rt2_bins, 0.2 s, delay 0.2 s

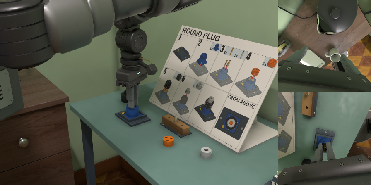R 536 -226 61, 0 0 -100, -99 12 0, 13. L 436 412 276, 0 0 -100, 0 -100 0, 110. Base. Camera -327 -656 502, 83 39 -39, 42 -91 -2

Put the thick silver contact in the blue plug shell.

0 128 128 131 128 128 128 224 128 128 128 128 128 128 0 128 128 128
